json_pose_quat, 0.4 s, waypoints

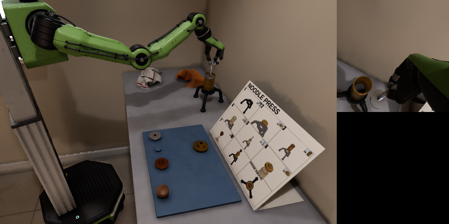R 725 -344 277, 0 2 -100, 90 -44 -1, 2, tips 15 35 124, 21 53 125, 4 53 126, -12 48 122. Base. Camera -15 -1077 701, 45 68 -58, 84 -55 0
{"arm": {"position": [0.725, -0.344, 0.277], "rotation": [0.009, -0.849, -0.528, -0.003], "gripper": 0.002, "thumb": [0.015, 0.035, 0.124], "index": [0.021, 0.053, 0.125], "middle": [0.004, 0.053, 0.126], "ring": [-0.012, 0.048, 0.122]}, "base": [0.000, 0.000, 0.000]}

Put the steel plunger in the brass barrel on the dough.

{"arm": {"position": [0.766, -0.295, 0.293], "rotation": [-0.032, -0.784, -0.619, -0.004], "gripper": 0.000, "thumb": [0.015, 0.047, 0.120], "index": [0.021, 0.046, 0.122], "middle": [0.004, 0.047, 0.123]}}
